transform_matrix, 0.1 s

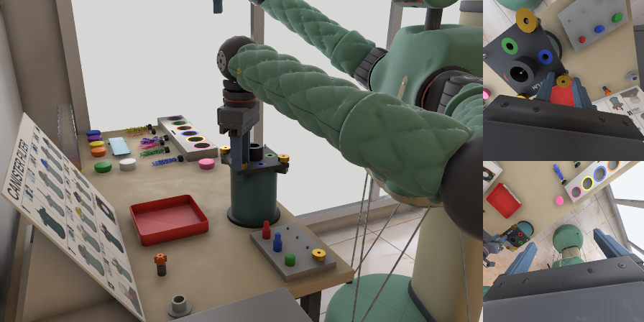R 609 -122 458, 0 0 -100, -9 -100 0, 110. L 592 263 165, 0 0 -100, 45 89 0, 35. Base. Camera 674 1056 481, -10 -92 -37, -99 11 -1
right matrix: 0.996 -0.085 0.002 0.609 -0.085 -0.996 0.003 -0.122 0.002 -0.003 -1.000 0.458; gripper: 0.110
left matrix: -0.894 0.447 0.005 0.592 0.447 0.894 -0.001 0.263 -0.005 0.001 -1.000 0.165; gripper: 0.035
base: 0.000 0.000 0.000

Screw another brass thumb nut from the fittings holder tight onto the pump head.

right matrix: 0.996 -0.085 0.003 0.609 -0.085 -0.996 0.003 -0.122 0.002 -0.003 -1.000 0.459
left matrix: -1.000 0.026 0.003 0.592 0.026 1.000 -0.001 0.263 -0.003 -0.001 -1.000 0.166; gripper: 0.040
